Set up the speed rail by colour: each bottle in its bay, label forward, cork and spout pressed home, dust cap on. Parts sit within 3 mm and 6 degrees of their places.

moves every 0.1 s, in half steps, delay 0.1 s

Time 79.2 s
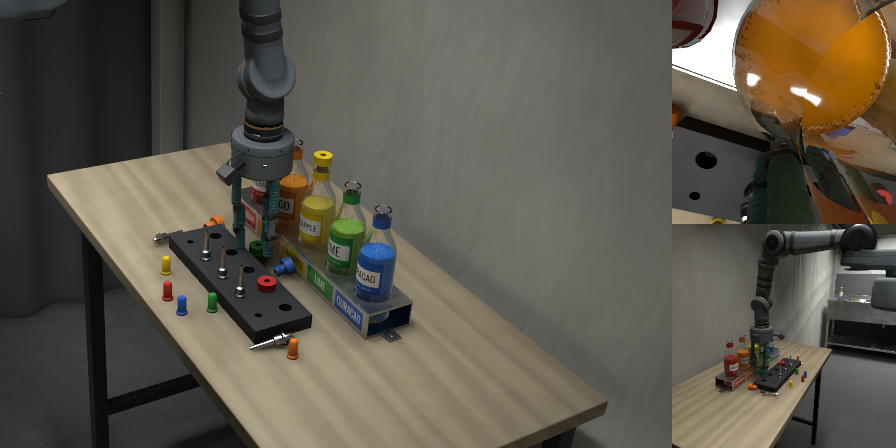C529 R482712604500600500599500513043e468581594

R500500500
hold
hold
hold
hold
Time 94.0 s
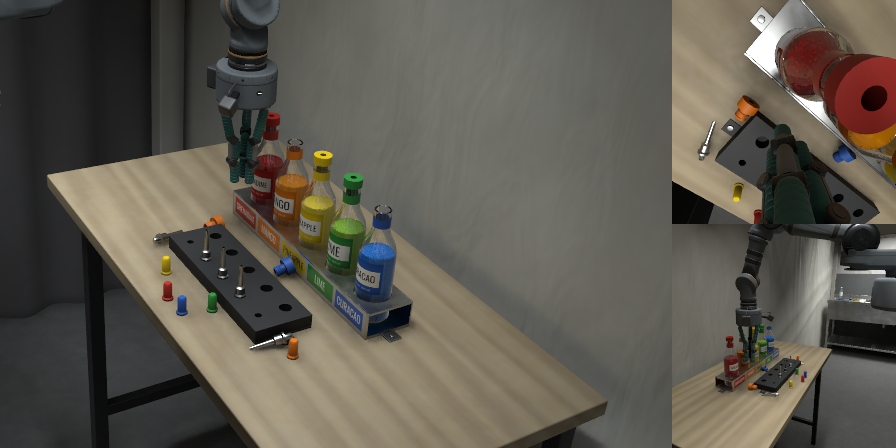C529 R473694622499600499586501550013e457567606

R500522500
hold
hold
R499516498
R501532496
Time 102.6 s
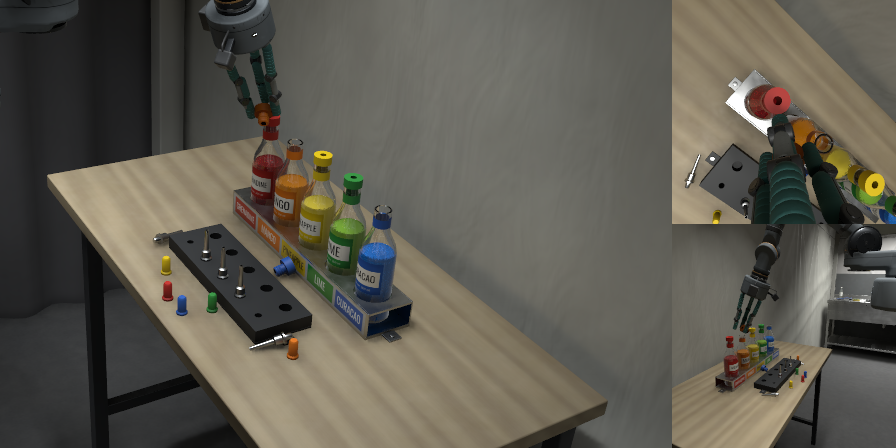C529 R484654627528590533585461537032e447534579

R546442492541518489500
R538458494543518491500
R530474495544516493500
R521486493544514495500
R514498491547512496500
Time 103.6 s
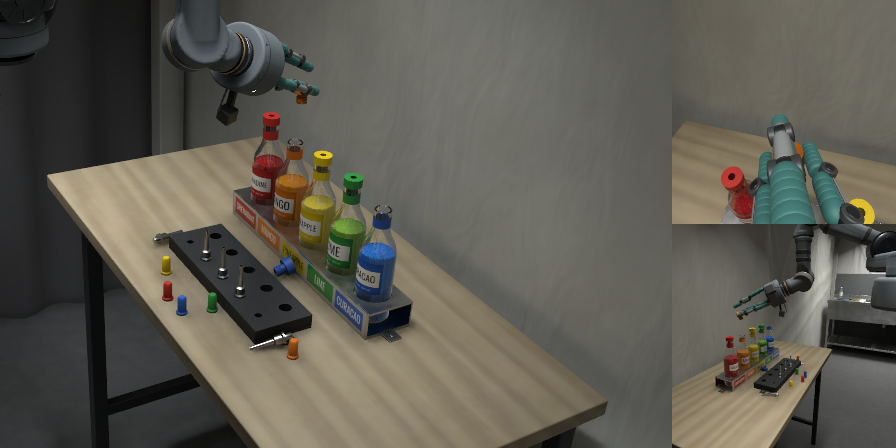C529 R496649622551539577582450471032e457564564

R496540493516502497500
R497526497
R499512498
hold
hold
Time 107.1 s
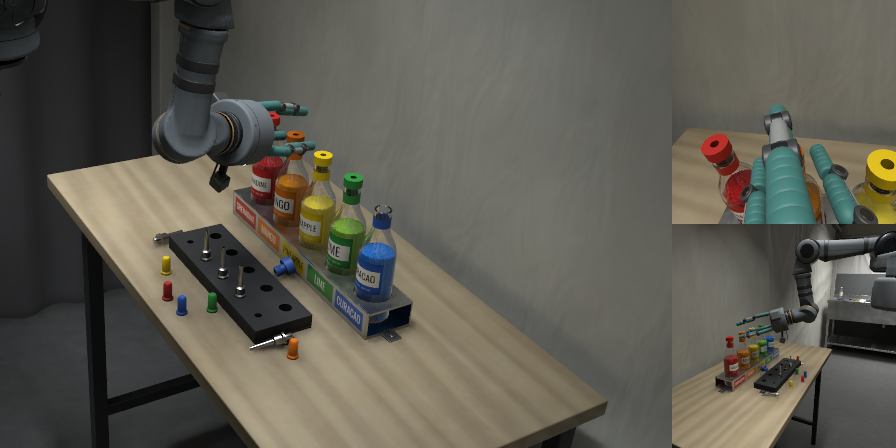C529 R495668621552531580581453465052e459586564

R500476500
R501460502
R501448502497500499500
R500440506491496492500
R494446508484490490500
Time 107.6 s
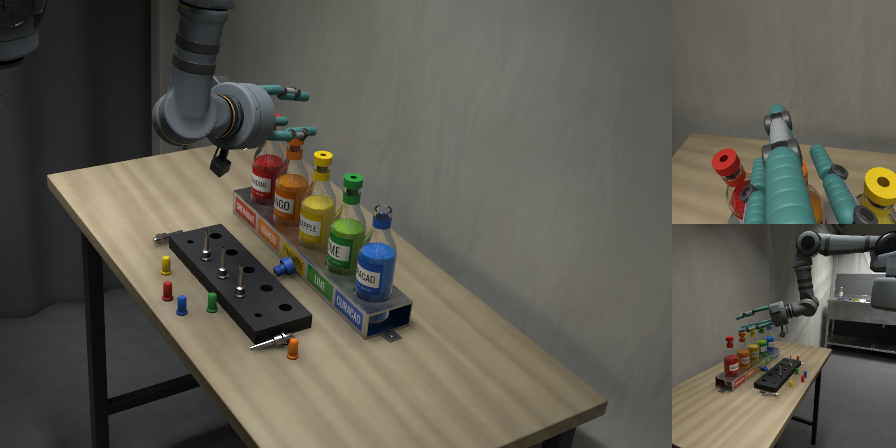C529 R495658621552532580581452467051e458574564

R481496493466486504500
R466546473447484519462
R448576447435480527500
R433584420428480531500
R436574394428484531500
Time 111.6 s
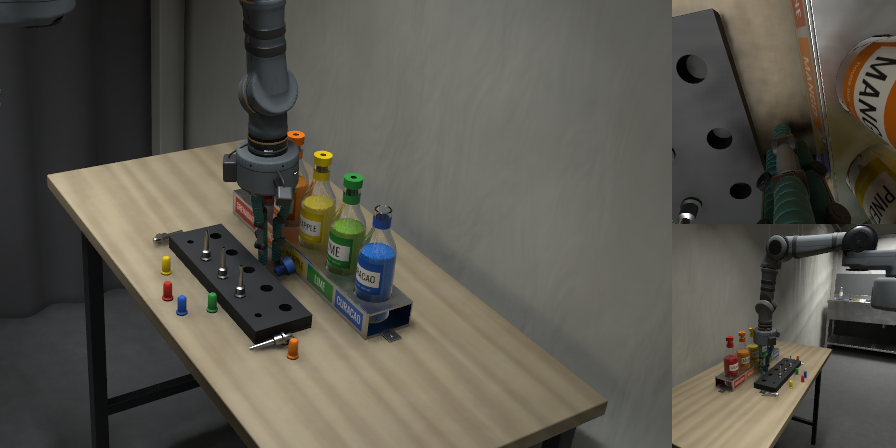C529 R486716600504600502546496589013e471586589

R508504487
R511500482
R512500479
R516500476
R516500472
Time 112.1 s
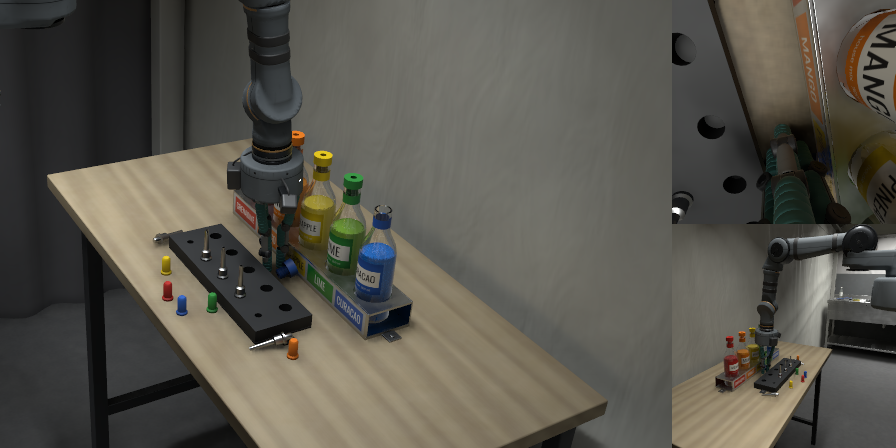C529 R489717596504600503546496589014e473586584

R520500469
R523500466
R524500461
R524500461
R525500461
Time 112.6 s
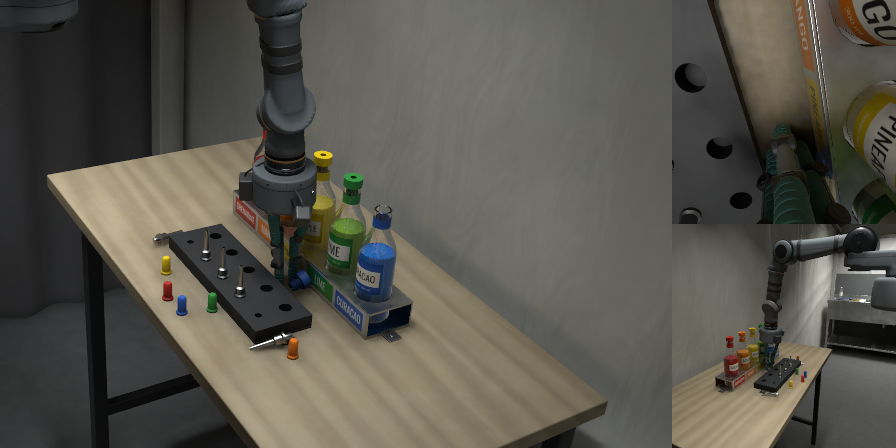C529 R495717586504600503546496589013e478587575

R525500461
R525500459
R525500459
R525500459
R524500461
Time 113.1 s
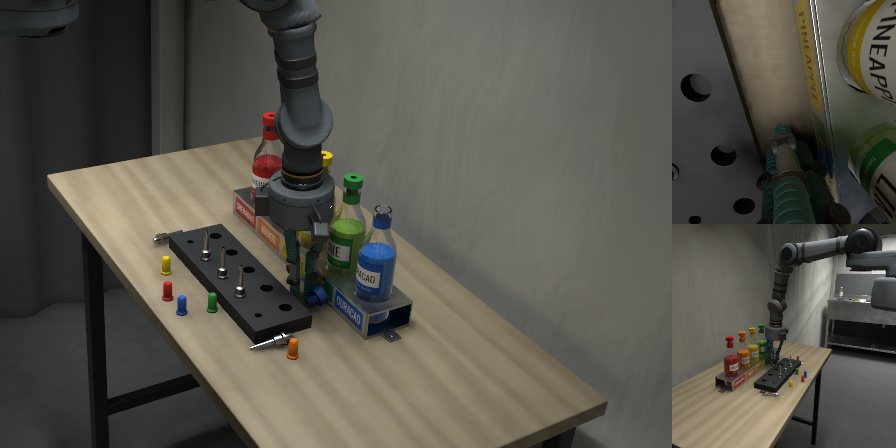C529 R502717575504600503546496589014e481588565

R525498461
R525500461
R525500461
R525500459
R525500459
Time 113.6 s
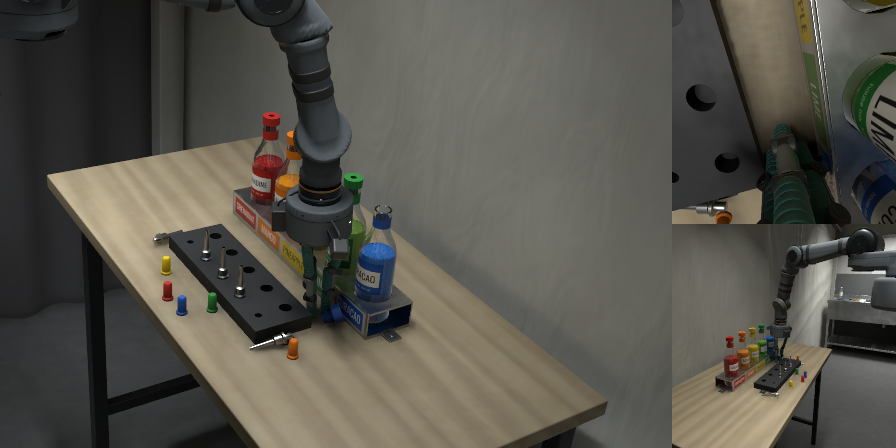C529 R509717564504600503546496589013e484589554

R525500459
R525500461
R526500463
R524500463
R522500464
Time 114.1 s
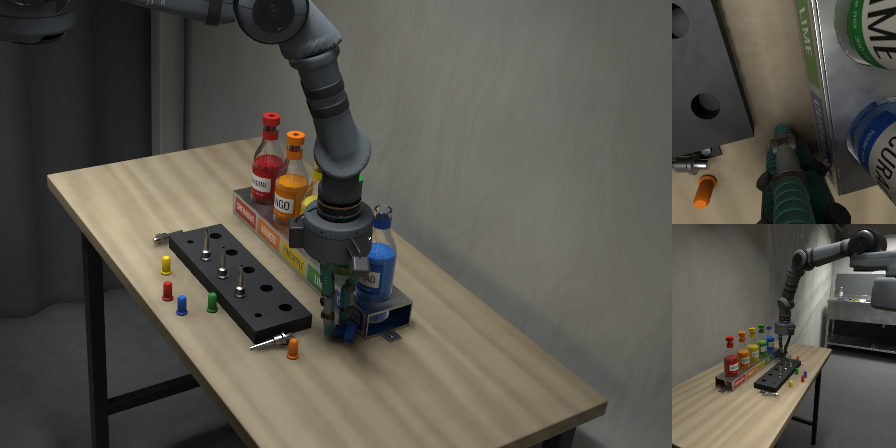C529 R516717554504600503546496589014e485592545

R521500466
R518500471
R516500476
R512500479
R511500482
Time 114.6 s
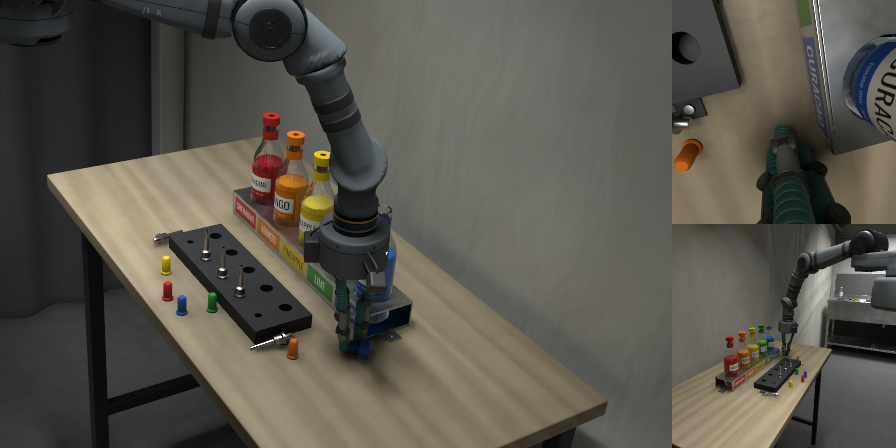C529 R521717545504600503546496589013e485595539

R510500484
R505498494
R499494503
R497486505
R499474503
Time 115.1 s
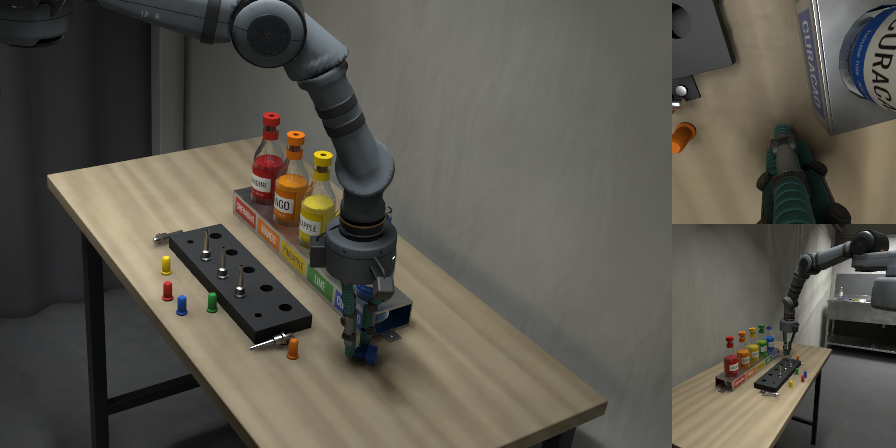C529 R522716543504600503546496589013e485593538

R500464500
R500462500
R500476500
R500492500
hold
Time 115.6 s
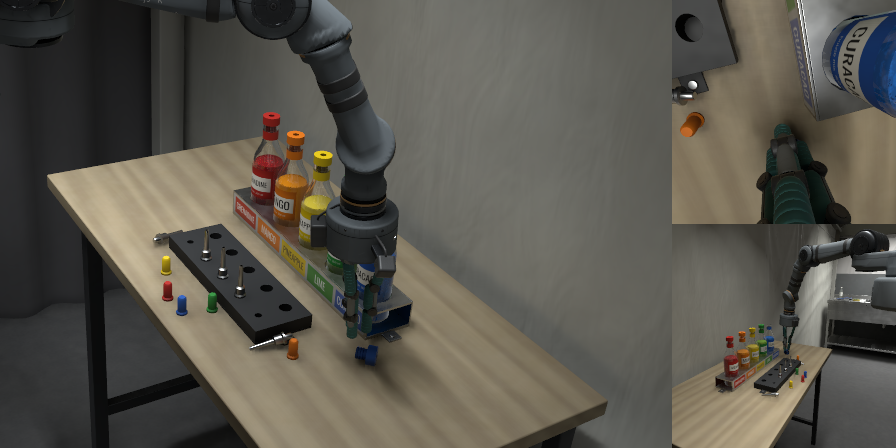C529 R523708544504600503546495589014e486586538

hold
R505486496500506500540
R510474493499512498540
R518470490499516498540
R524472488499520498540
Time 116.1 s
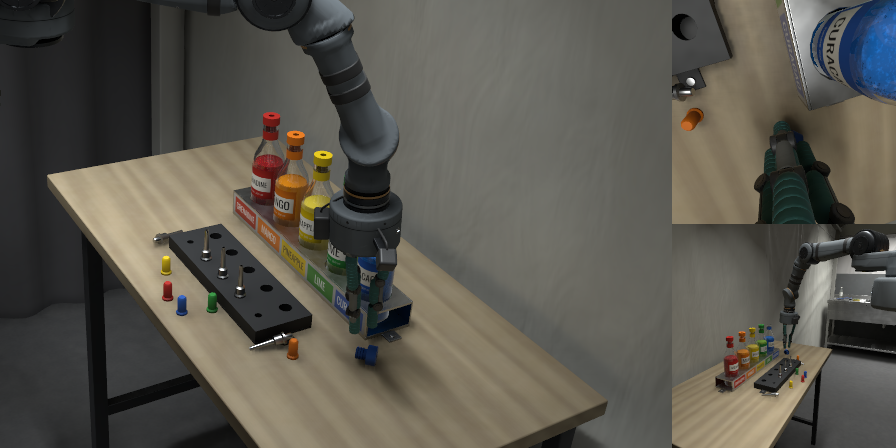C529 R525703542505600502553495585027e486582537

R531474484499520498540
R531476484499520498533
R527478487499518498500
R524482488499514498500
R515490493
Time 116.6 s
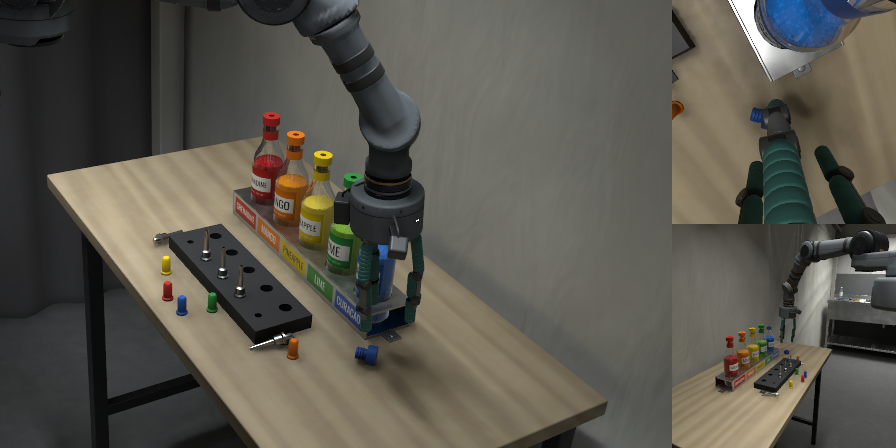C529 R532697538507600501567495574068e486581535

R506498498500502500500
R500500500
hold
R500502500500500500481
R492518496499500503500
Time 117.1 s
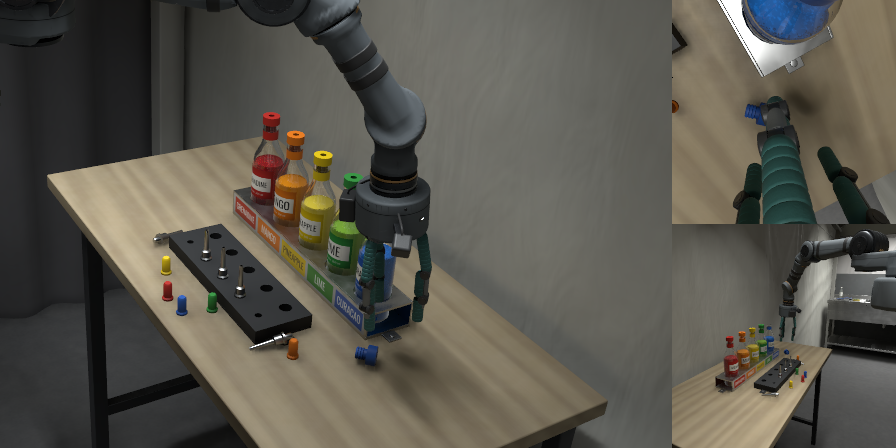C529 R533697538507600501568495574066e486581535

R487534493
R491544497
R499546498
R502544499
R502540499
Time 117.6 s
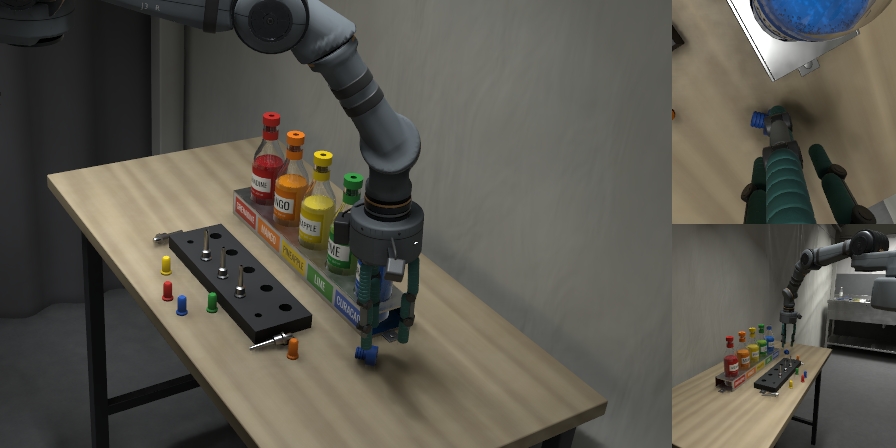C529 R531708537506600500568496574049e486592535

R503532501
R503526501
R502520499
R502514499
R502510499
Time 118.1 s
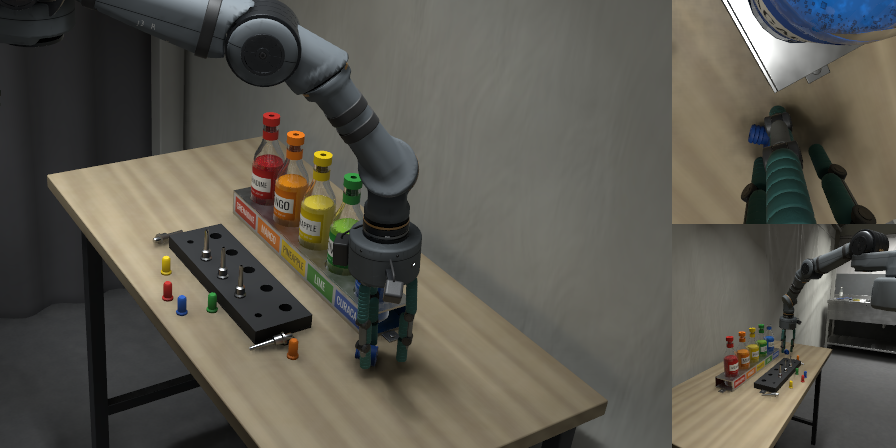C529 R532715537506600500568496574049e484601535

hold
R500502500
R500500500500500500474
hold
hold
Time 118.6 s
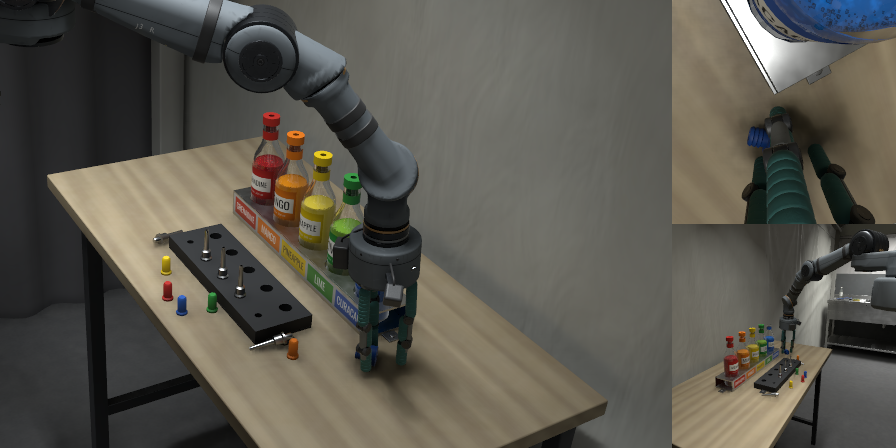C529 R532715537506600500567496574041e484602535

hold
hold
hold
hold
hold
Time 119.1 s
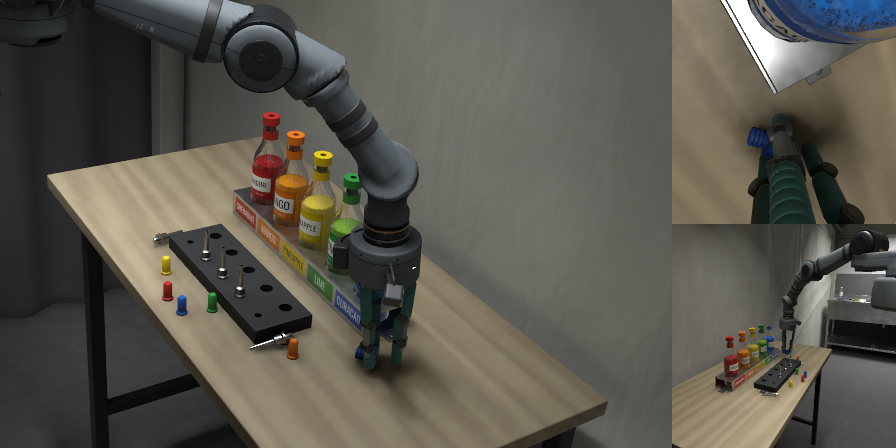C529 R532715537506600500567496574033e484602535

hold
hold
R500492500
R500480500
R505468496499498498500
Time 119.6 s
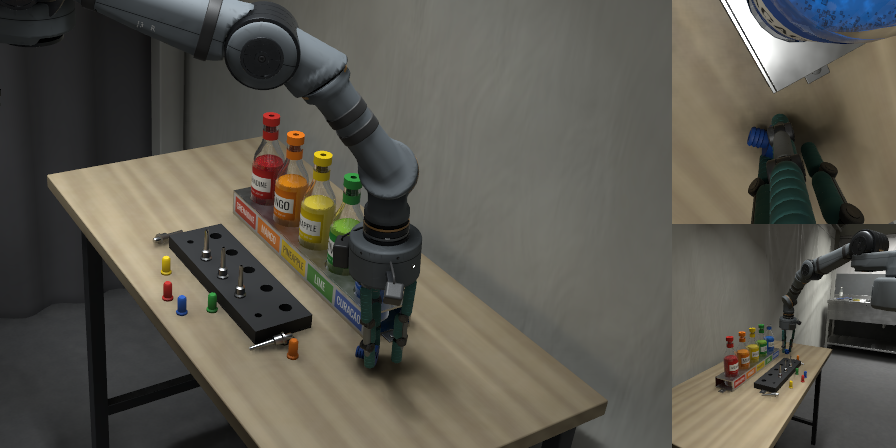C529 R532713537506600500568496574032e485599535

R510462493498496494500
R521466485496494489500
R531474478495492483500
R542478474494488475500
R550480474494484468500
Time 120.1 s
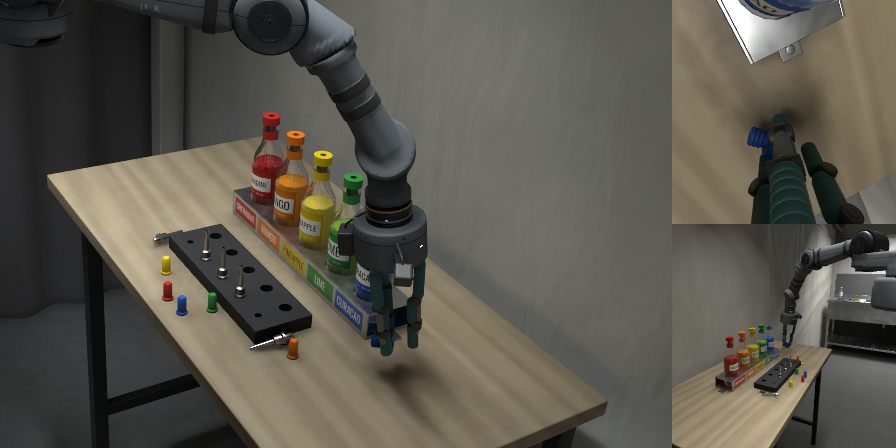C529 R539705533521598497561489579032e486588533

R552474478496482466500
R552468484495482464500
R550464493497480463500
R543460503499480463500
R538456509503480461500e501488475
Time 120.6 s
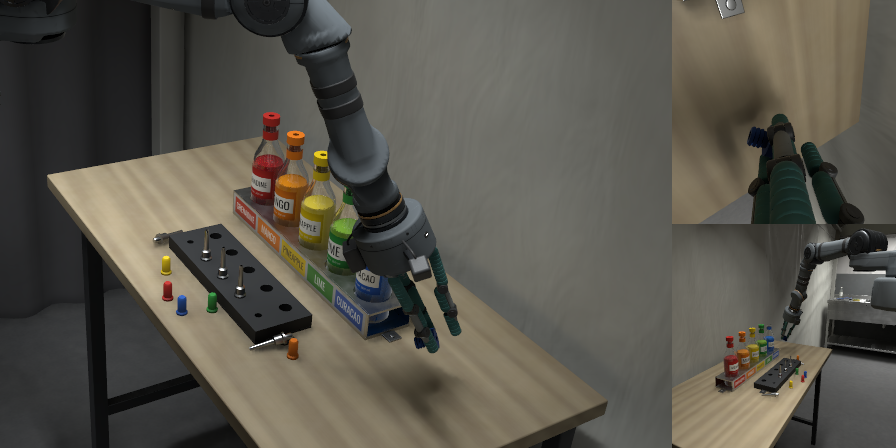C529 R553696530552585502539474588032e486582530

R530454516503480463500e501488470
R522452524505478463500
R515450533507478462500
R505450542510478464500
R496450547512476465500
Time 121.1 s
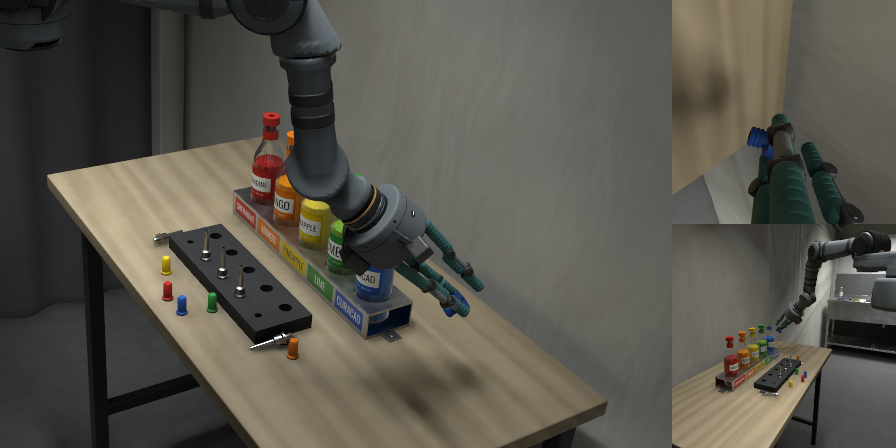C529 R558683537576562518510461591032e486581524

R486450548514474464500
R478450549514474464500
R465450555517474466500
R454448560517474466500
R443448560518472465500
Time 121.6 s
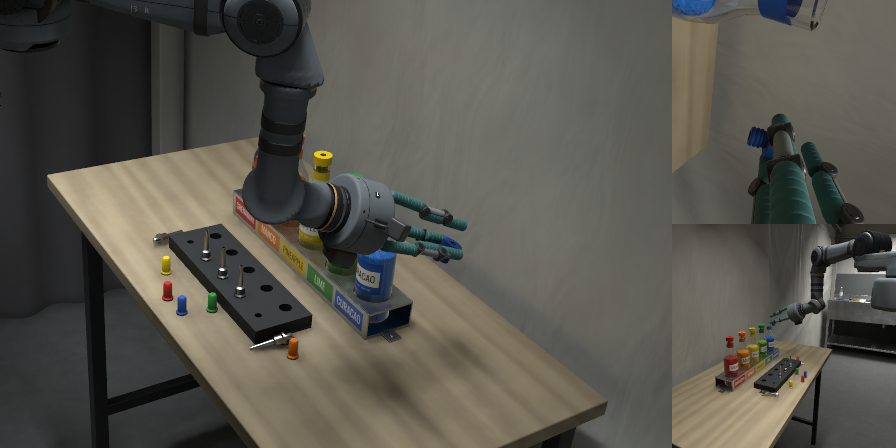C529 R550669552585531543475451584032e485587519

R436448558519472467500
R432452551520474469500
R432460544519476473500
R442474535516480478500
R455488524511484482500
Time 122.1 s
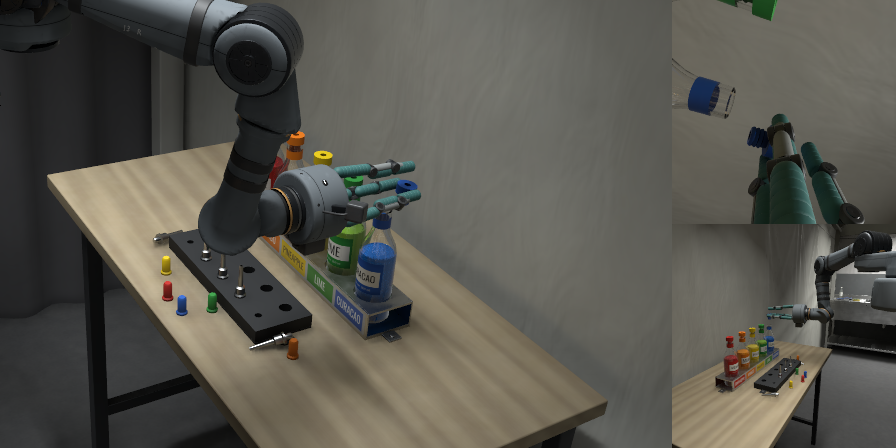C529 R532657564577501564445449567032e483598515

R471498515507490487500
R485502507505496494500
R492502502
hold
hold
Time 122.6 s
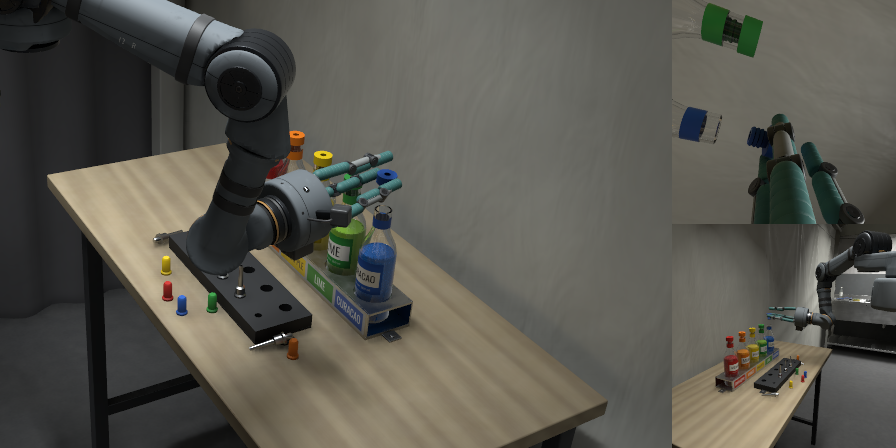C529 R528657566574494567439450562032e482603514

hold
R501514502499500496500
R499528504498500494500
R499532503
R500526500
R500522500
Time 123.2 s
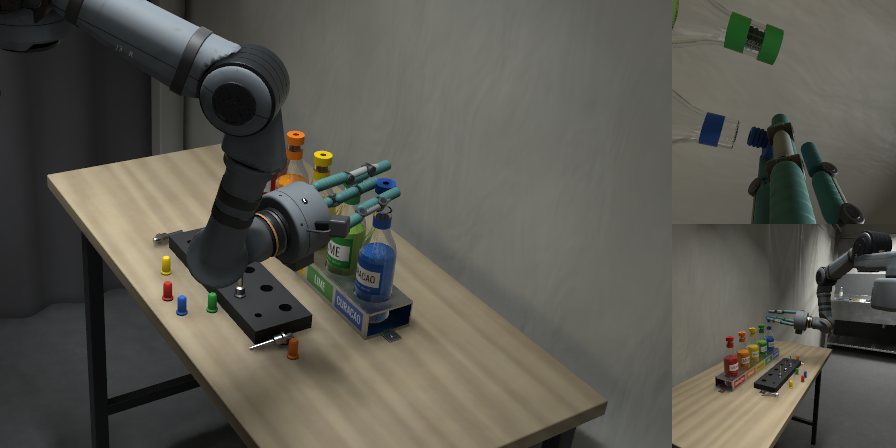C529 R528662567573492567438452562032e480610515

R500522500
R498522501
R498520501
hold
R500504500
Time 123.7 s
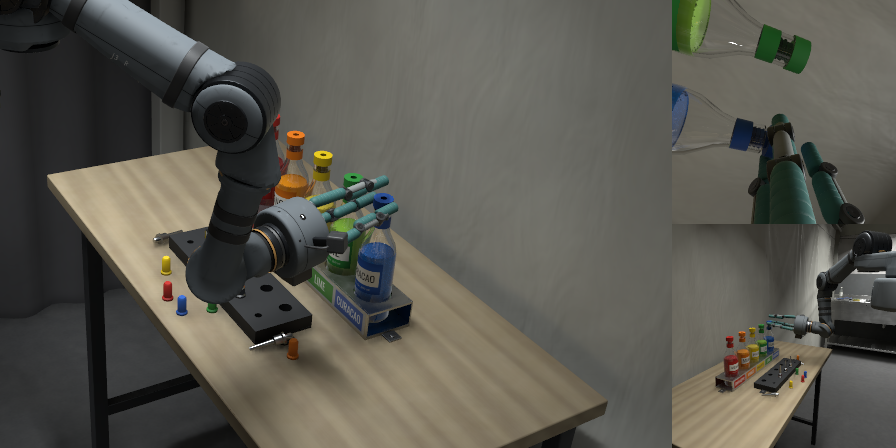C529 R528668567574492567438452562032e478615515

hold
hold
R500506500
R500512500
R500518500
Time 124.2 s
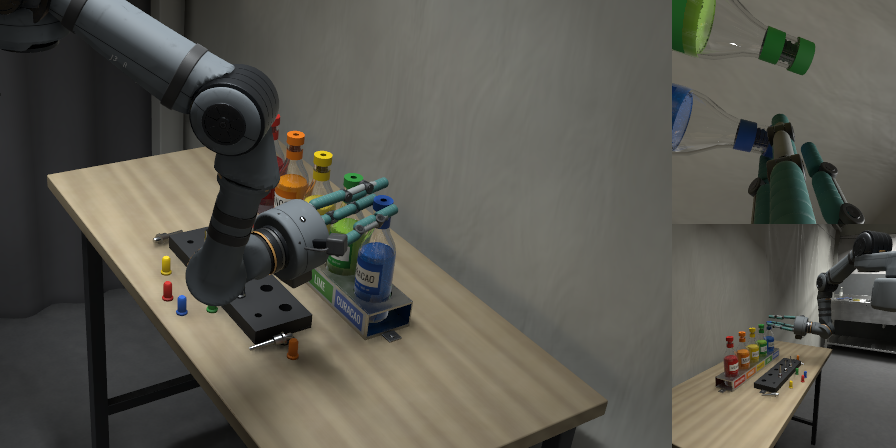C529 R528668567573492567438453562032e477616516

R500522500
hold
hold
R500512500
R500502500498500507519
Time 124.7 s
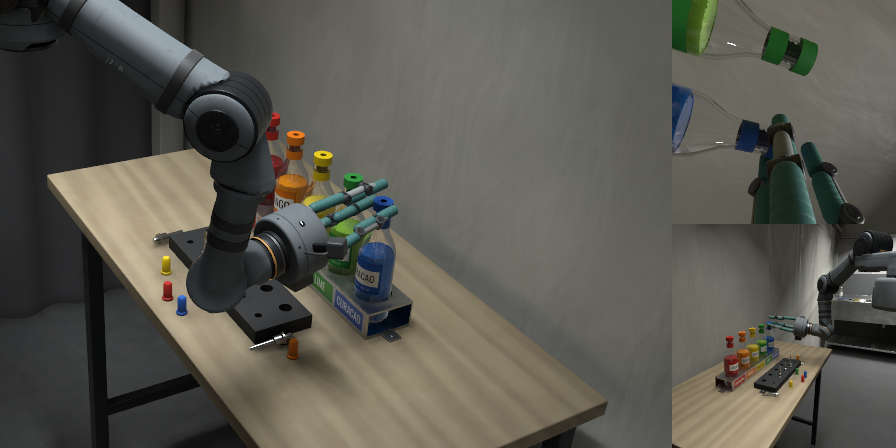C529 R528668567573490567437453562032e477617516

hold
hold
R500498500
hold
hold
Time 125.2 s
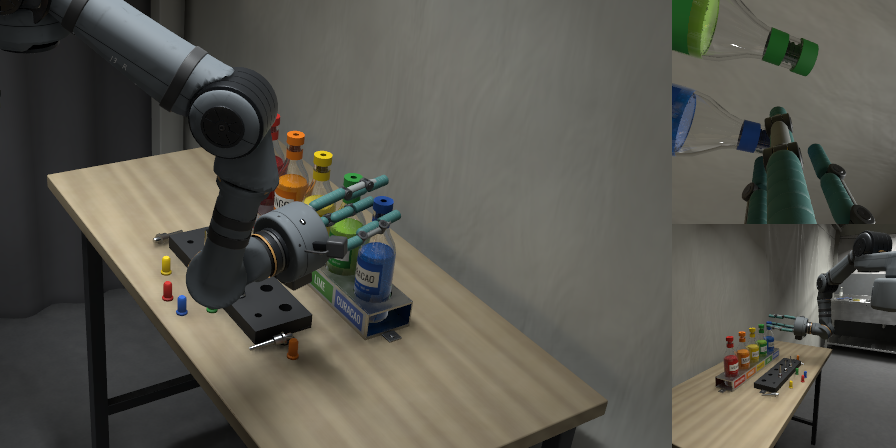C529 R528668567573492567438452562051e477615515

R500498500
R500490500
R500480500
R507464502500502506500
R518448505500504515500
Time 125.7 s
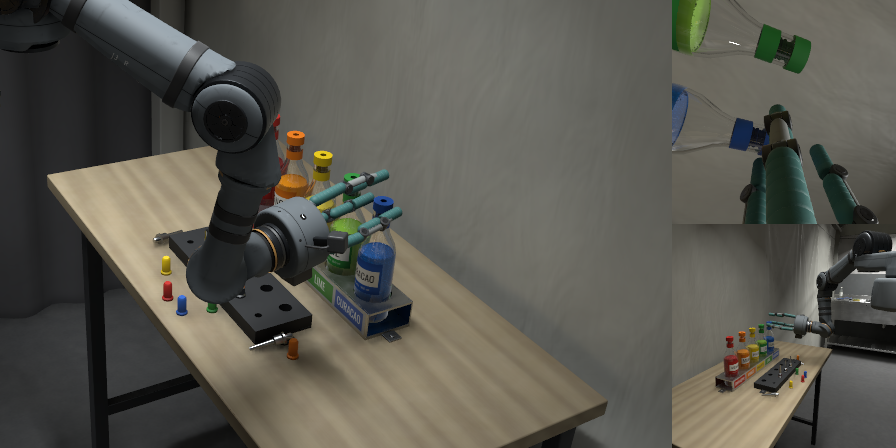C529 R528665567574493567439452562051e480610515

R534440508500508527500
R544440507500514540475
R545448505500520552500
R538458501498524561500
R518472497496528562500
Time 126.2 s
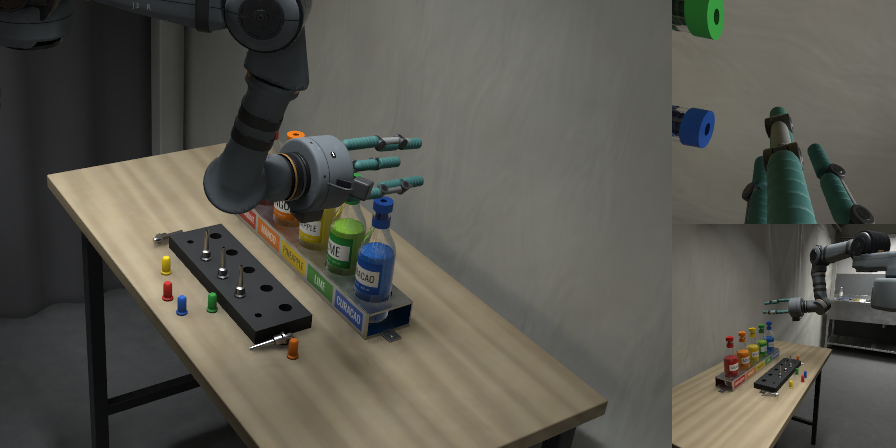C529 R538650568579523557469435569039e485570526

R499486496496532562500
R477506494494534563500
R456526493494534561500
R431544494494534561500
R415560495491534559500
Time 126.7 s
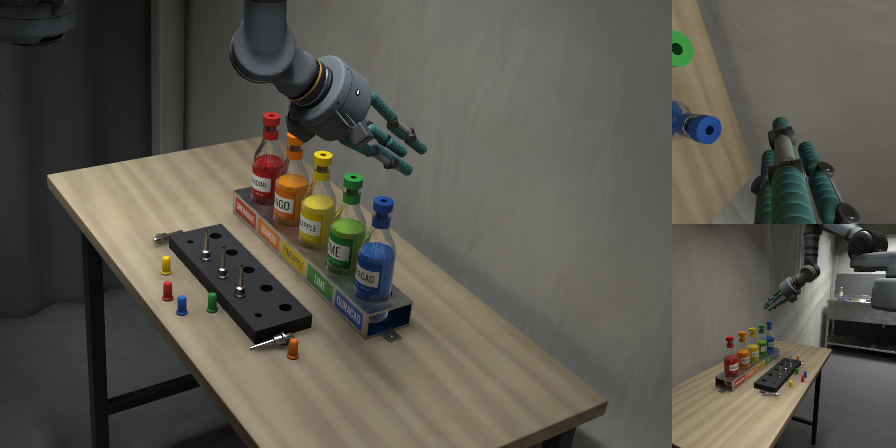C529 R532651566565569532530438572026e472541542

R400572502491530557500
R390578509490526555500
R385582508489522552500
R382584505490520547500
R385586502488520542500
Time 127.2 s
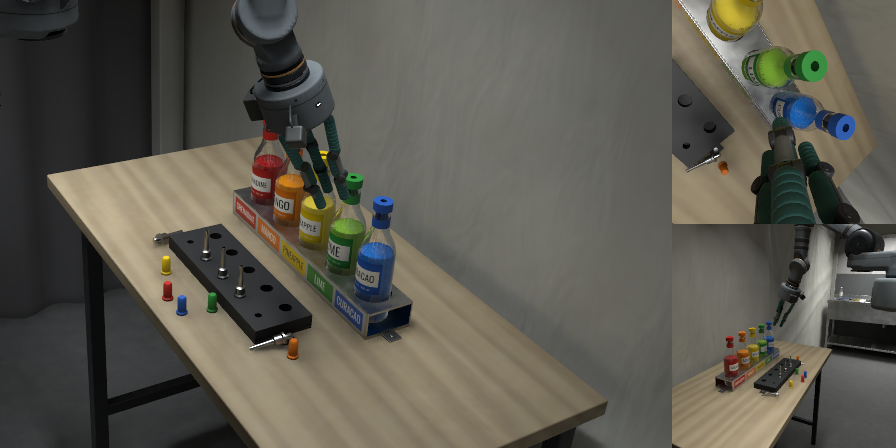C529 R502671567528595512572471563026e471544556

R394588502487518538500
R412582500489514531500
R441568499494508521500
R466546498497504511500
R487524498
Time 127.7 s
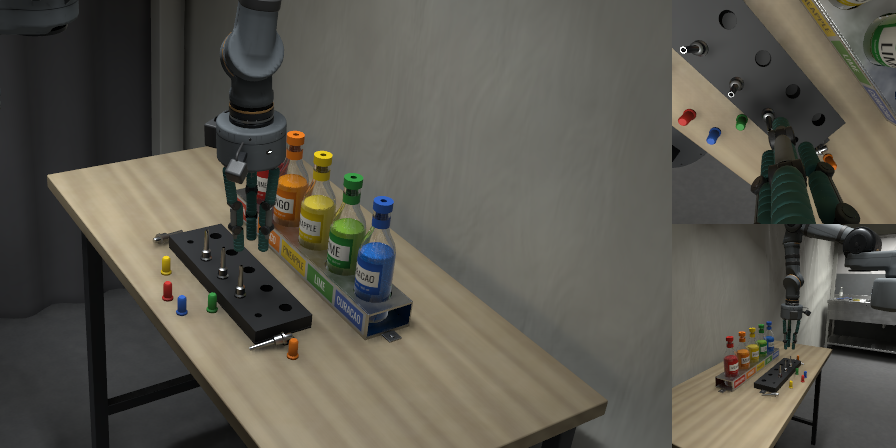C529 R479692567501600500584499554026e477560566

R498510501
R500502500500500500500
R500500500
hold
R500502500
R497514499
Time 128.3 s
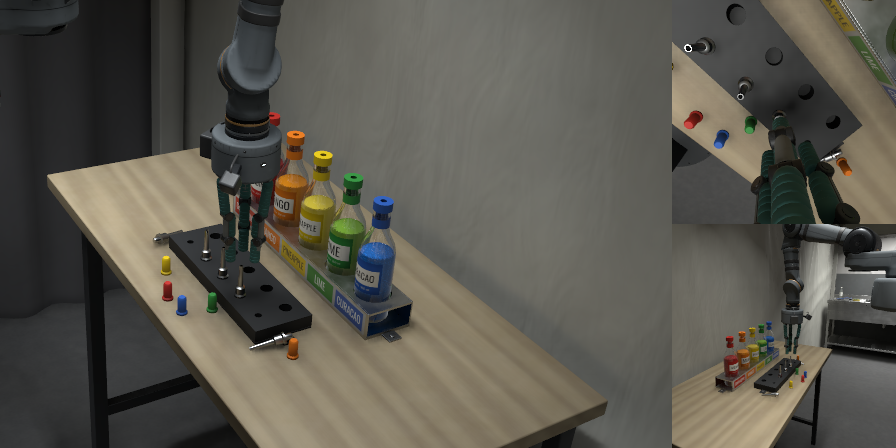C529 R478694567500600500584500554026e477561566

R497528497
R497538499
R500542500
R500540500
R500534500
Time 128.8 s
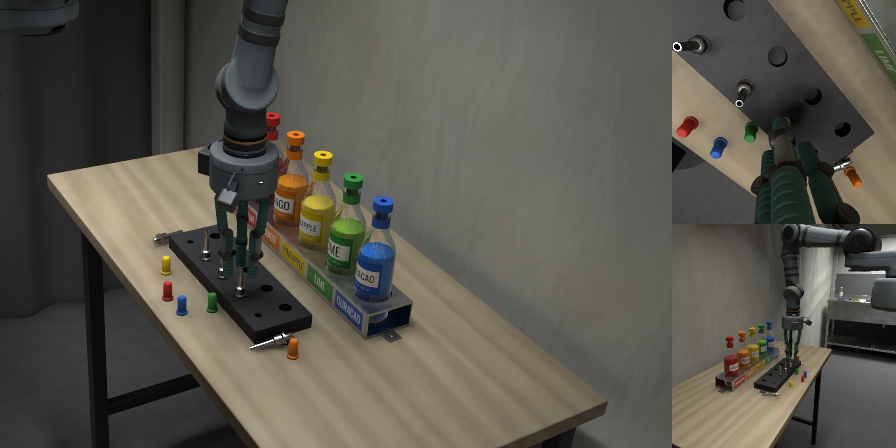C529 R477703567500600500584500554026e480572567

R500528500
R500524500
R500516500
R500510500
R500506500
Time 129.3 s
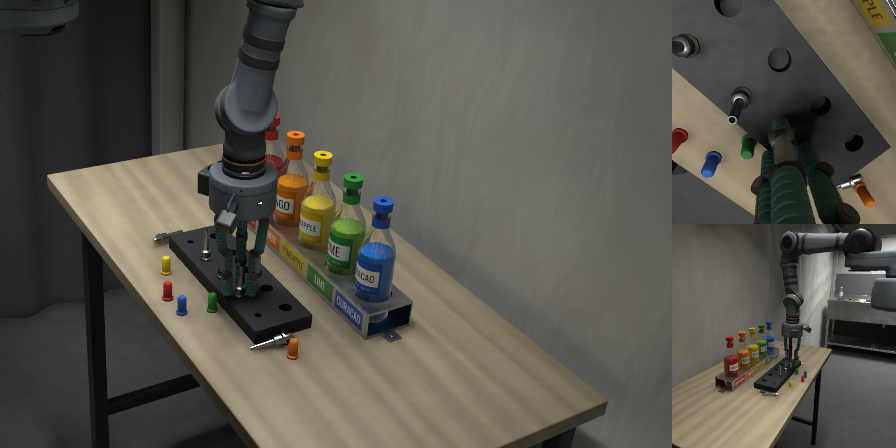C529 R478710567500600500584500554026e481577567

hold
hold
R500500500500500500480
hold
hold
hold
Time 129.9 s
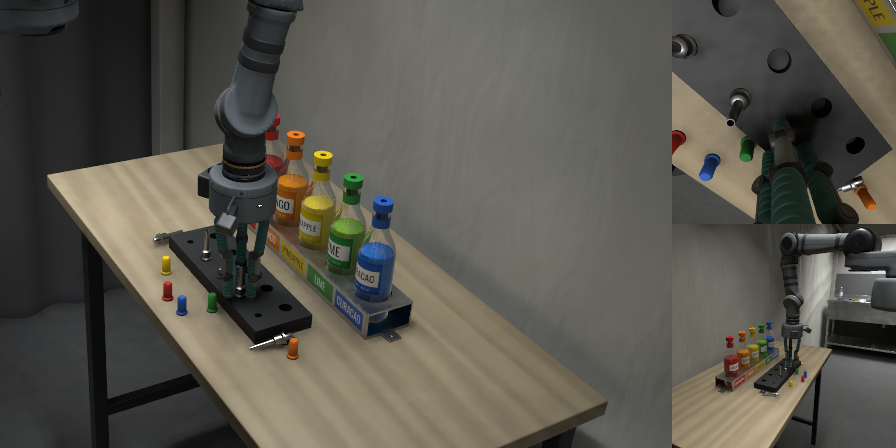C529 R478710567500600500584500554018e481578567

hold
hold
hold
hold
hold
